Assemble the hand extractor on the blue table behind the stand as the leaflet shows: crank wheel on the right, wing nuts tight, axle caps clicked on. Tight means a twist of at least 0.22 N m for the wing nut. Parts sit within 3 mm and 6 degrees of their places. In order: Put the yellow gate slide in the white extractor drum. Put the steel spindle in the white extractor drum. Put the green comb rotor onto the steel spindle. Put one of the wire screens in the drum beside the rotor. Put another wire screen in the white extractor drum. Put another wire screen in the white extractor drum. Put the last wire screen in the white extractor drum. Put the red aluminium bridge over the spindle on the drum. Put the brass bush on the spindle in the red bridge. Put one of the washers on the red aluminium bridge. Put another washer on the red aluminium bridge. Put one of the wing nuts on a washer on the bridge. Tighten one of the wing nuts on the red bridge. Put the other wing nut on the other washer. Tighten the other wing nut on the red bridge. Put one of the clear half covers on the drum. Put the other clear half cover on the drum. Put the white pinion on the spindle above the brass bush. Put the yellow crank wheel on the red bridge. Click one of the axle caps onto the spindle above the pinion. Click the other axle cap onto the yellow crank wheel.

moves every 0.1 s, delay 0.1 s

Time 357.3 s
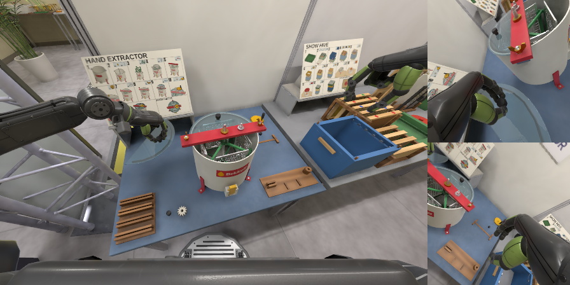C550 R590551325500600500456500590037t515521625i524573625m506572625r490540566l479539560e632545250 L447601343500600500423500436013t515470624i523441626m506442625r490457556l478459551e375549274

L507448497499514500500
L513451494499514500500
L520453492500514500500
R500499499 L528460490500514500500
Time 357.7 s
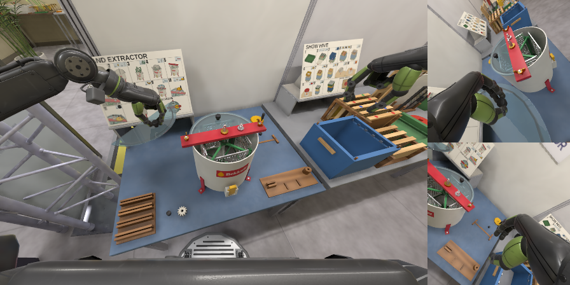C550 R590551325500600500456500590037t515521625i524573625m506572625r490540566l479539560e632545249 L453577341500600500410500456013t515470624i523441626m506442625r490457556l478459551e379542279

L536468487500514500500
L542478485500514500500e521487523
L545488484500514500500e523488523
L546496483500514500500e525492524
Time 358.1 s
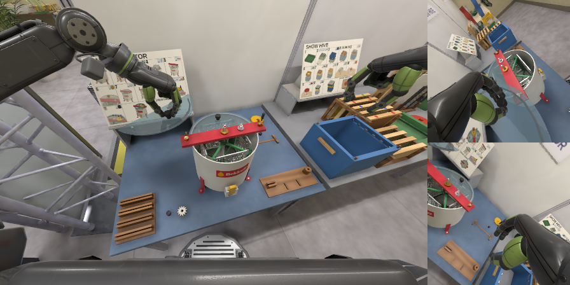C550 R590551325500600500456500590037t515521625i524573625m506572625r490540566l479539560e632545250 L471567335500600500403500477013t515470624i523441626m506442625r490457556l478459551e388536289

L547502483500513500500e526496524
L547506483500513500500e529497524
L546507483500514500500e531500524
L546509483500514499500e533501523
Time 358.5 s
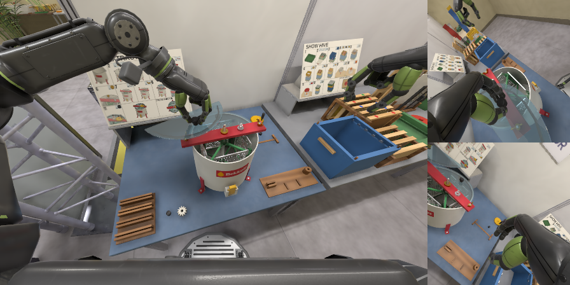C550 R590551325500600500456500590037t515521625i524573625m506572625r490540566l479539560e632545250 L490569328499600500400499495013t515470624i523441626m506442625r490457556l478459551e397534297

L545511483500514499500e536502522
L542518484500514500500e536507520
L538524486500514499500e535512518
L527529489500511499500
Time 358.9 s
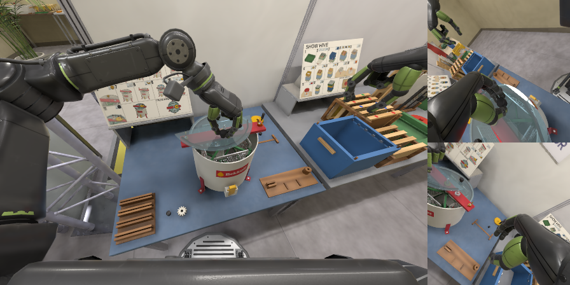C550 R590551325500600500456500590037t515521625i524573625m506572625r490540566l479539560e631545249 L510576321499600500401499517013t515470624i523441626m506442625r490457556l478459551e413535307

L513529494500507499500
L502522498
L499509499501501500500
hold
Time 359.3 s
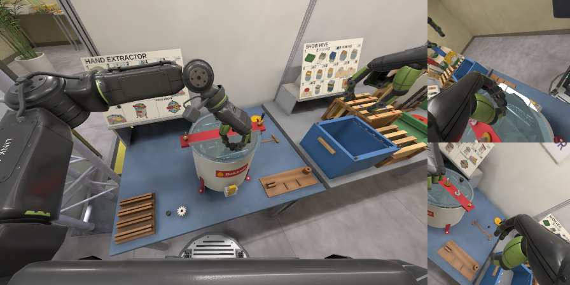C550 R590551325500600500456500590037t515521625i524573625m506572625r490540566l479539560e631545250 L515587319500600500403500526013t515470624i523441626m506442625r490457556l478459551e420543311

hold
hold
L499499499
L498500500500500499500
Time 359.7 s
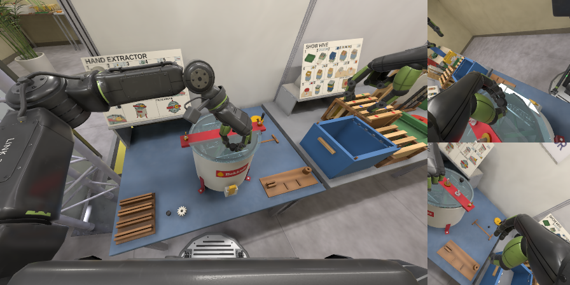C550 R590551325500600500456500590037t515521625i524573625m506572625r490540566l479539560e631545250 L515587319499600500404499526013t515470624i523441626m506442625r490457556l478459551e420542311

L499502501
L500503501499500499500
L500503501
L500503502
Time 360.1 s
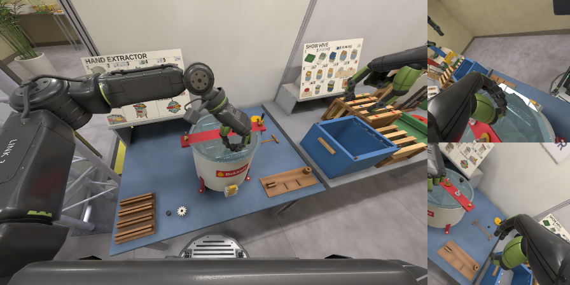C550 R590551325500600500456500590037t515521625i524573625m506572625r490540566l479539560e631545250 L516589320501600499404501526013t515470624i523441626m506442625r490457556l478459551e420544311

L500503502
L499503501500499500500
L499502500
L499501500500500499500
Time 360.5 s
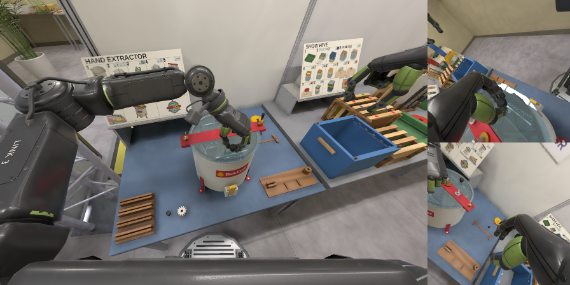C550 R590551325500600500456500590037t515521625i524573625m506572625r490540566l479539560e631545250 L516591321501600499403501525013t515470624i523441626m506442625r490457556l478459551e420545311

L499501501
L498501501
L498501501m500507497
L498501501
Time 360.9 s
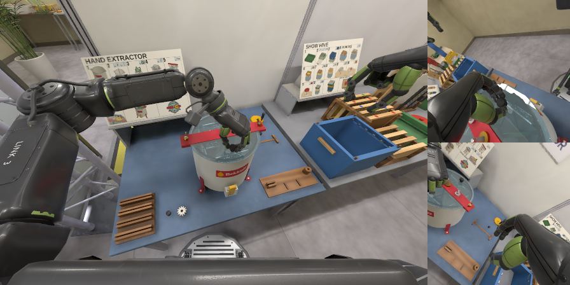C550 R590551325500600500456500590037t515521625i524573625m506572625r490540566l479539560e631545250 L516592322502600499403502526013t515470624i523441626m506442625r490457556l478459551e420546311

hold
L499501499
L499502499
L499502498
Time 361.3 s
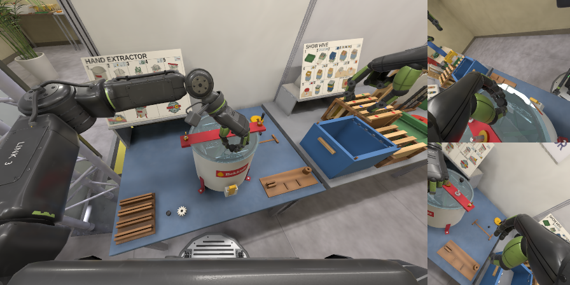C550 R590551325500600500456500590037t515521625i524573625m506572625r490540566l479539560e631545250 L516593323501600499403502526013t515469624i523441626m506442625r490457556l478459551e420547311

L499502498
L499502498
hold
L499500499
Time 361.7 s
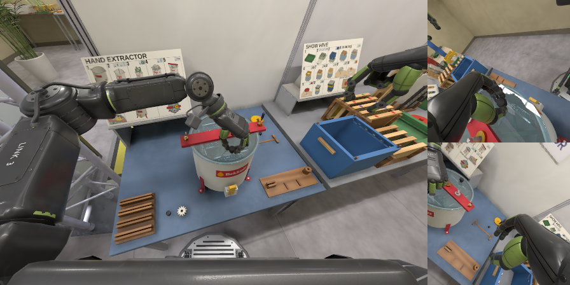C550 R590551325500600500456500590037t515521625i524573625m506572625r490540566l479539560e631545250 L516594322502600499403502526013t515470624i523441626m506442625r490457556l478459551e420548311

L499501499
hold
L499499499
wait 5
Lt501487496i499508497m500505498
Lt500497499i500502499m500501499
Lt500501500i500498500m500498500
Lt500503500i499496500m500496500
Lt500506500i500492500m500491500r500501501l500500501
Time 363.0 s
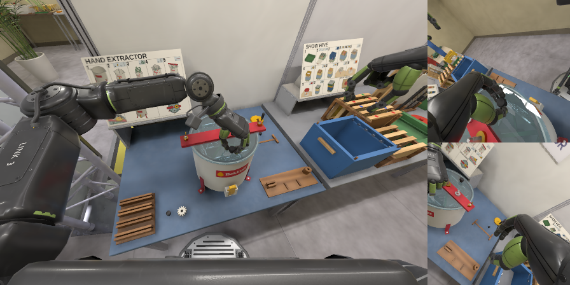C550 R590551325500600500456500590037t515521625i524573625m506572625r490540566l479539560e631545250 L516594322501600499403502526018t515472624i524438626m507440625r490457556l478459551e420548311

Lt500511500i500488500m500485500r500502504l500501503
Lt500506500i500491500m500490500r500501503
Lt500502500i500496500r500501506l501502505
Ll500500503
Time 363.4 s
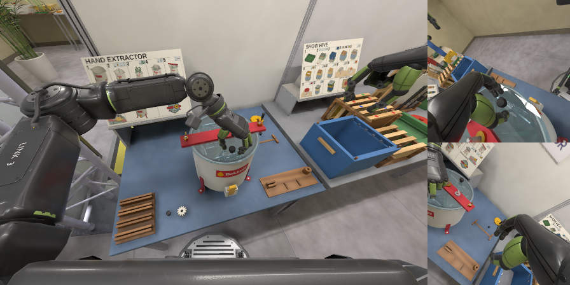C550 R590551325500600500456500590037t515521625i524573625m506572625r490540566l479539560e631545250 L516594322501600499403502526037t515480624i524428626m507427625r490458559l478460554e420548311

Ll500500503
Lr500500502l500500502
Lr500500502
L499496499r500500502l500500502
L499489499l501500501
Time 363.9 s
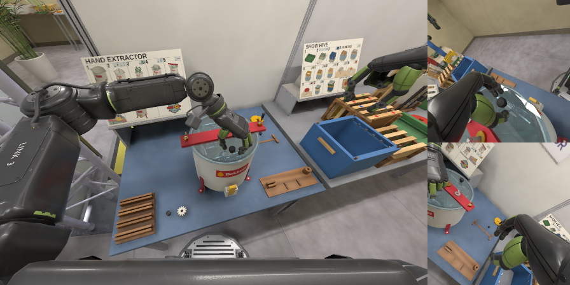C550 R590551325500600500456500590037t515521625i524573625m506572625r490540566l479539560e631545250 L516594322501600499403502526037t515479624i524428626m507427625r490459565l478460558e420548311

L499480499r500501501
L499471498l501501501
L499469498
L499481499
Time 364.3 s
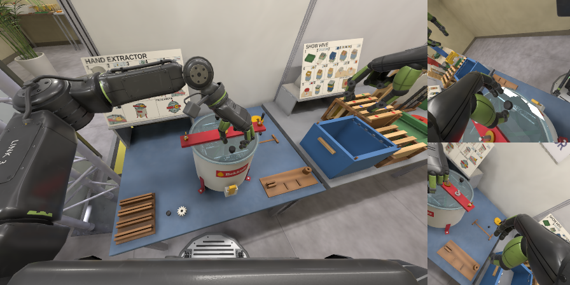C550 R590551325500600500456500590037t515521625i524573625m506572625r490540566l479539560e631545250 L516584322502600499403502526037t515479624i524428626m507427625r490460566l479461560e420544311

L499494499
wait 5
L498499499
hold
hold
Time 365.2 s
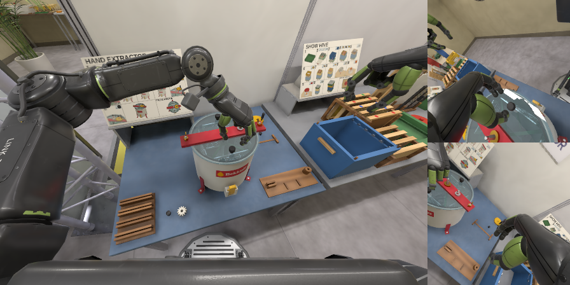C550 R590551325500600500456500590037t515521625i524573625m506572625r490540566l479539560e631545250 L516582322501600499403502526037t515479624i524428626m507427625r490460566l479461560e421542311

hold
B500497504
B499491513
B498483524
B497475535
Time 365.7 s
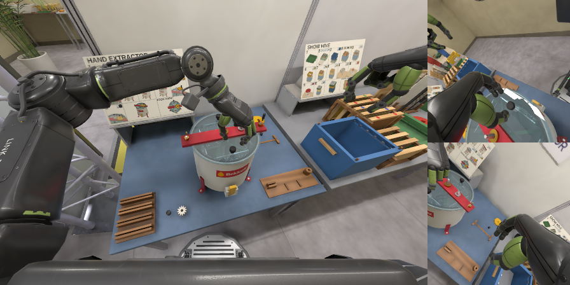C550 R591551325500600500456500590037t515521625i524573625m506572625r490540566l479539560e634545251 L516582322502600499403502526037t515479624i524428626m507427625r490460566l479461560e422542310

B497468545
B496461554
B496456561
B496452567
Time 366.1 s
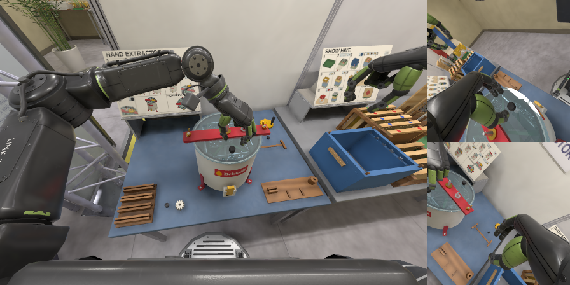C550 R591551325500600500456500590037t515521625i524573625m506572625r490540566l479539560e634545253 L516582322502600499403502526037t515479624i524428626m507427625r490460566l479461560e422542309

B497448573
L499500499 B497446576
B497445577
B496446576
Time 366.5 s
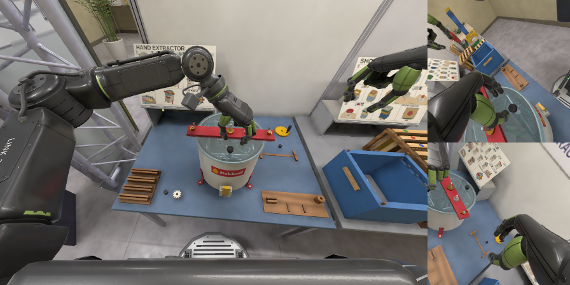C550 R590551325500600500456500590037t515521625i524573625m506572625r490540566l479539560e634545254 L516582322501600499403502526037t515479624i524428626m507427625r490460566l479461560e421542309

B496447574
L497499499500500500500 B497450571
B497454565
L498499500 B496459557
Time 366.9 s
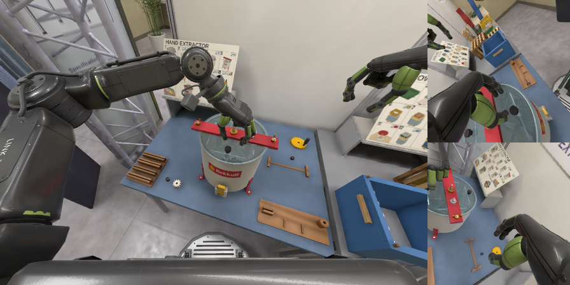C550 R590551325500600500456500590037t515521625i524573625m506572625r490540566l479539560e631545250 L515582322501600499403501526037t515479624i524428626m507427625r490460566l479461560e420543312

B497465549
B498472540
B498479530
B498487518
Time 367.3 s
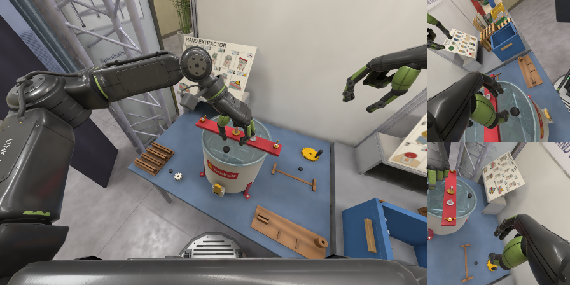C550 R590552325500600500456500590037t515521625i524573625m506572625r490540566l479539560e631545251 L515582322501600499403501526037t515479624i524428626m507427625r490460566l479461560e419543310

B499495507
hold
hold
hold
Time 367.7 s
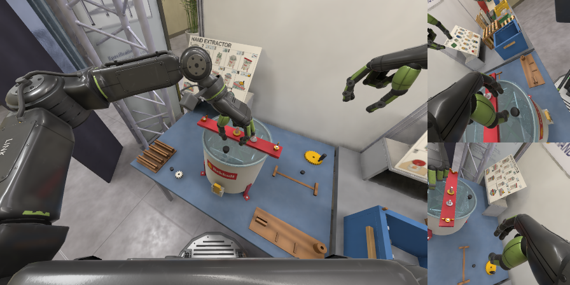C550 R589551325500600500456500590037t515521625i524573625m506572625r490540566l479539560e631545250 L515582322501600499403502526037t515479624i524428626m507427625r490460566l479461560e419542311

hold
hold
L500499499
hold
